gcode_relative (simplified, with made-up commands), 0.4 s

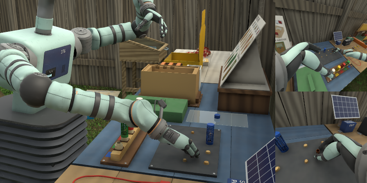R 727 -226 874, 34 57 -75, 86 -51 0, 13, tips 13 22 105, 13 58 106, 5 37 62. L 481 87 1185, -9 -78 -62, -99 2 13, 81, tips 13 10 103, 18 -89 104, 3 -89 105. Base. Camera 926 -1178 1351, -35 89 -29, 93 36 0

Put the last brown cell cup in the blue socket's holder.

T1 G91 G1 X0.0 Y0.0 Z0.0 A0.0 B0.0 C0.0 S4.4
T1 M100 (thumb) 0.2 5.9 0.0
T1 M100 (index) -0.4 -7.1 0.0
T2 G91 G1 X-0.3 Y-0.1 Z0.1
